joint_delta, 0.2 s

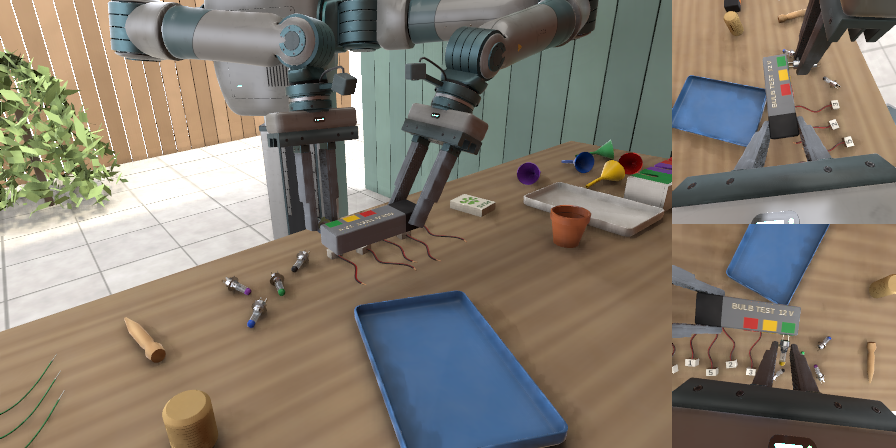R joints 94 -19 -97 62 -93 78 37, 606 280 124, 19 8 -98, 69 -72 8, 23. L joints 101 81 -109 116 94 -53 168, 556 404 122, 35 -35 -87, -71 -71 0, 48. Torso joints 690. Camera 1232 487 416, -87 -26 -41, -26 96 -6

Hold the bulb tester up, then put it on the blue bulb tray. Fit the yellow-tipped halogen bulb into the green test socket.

R501496499494498499498477 L498499501496513500480490
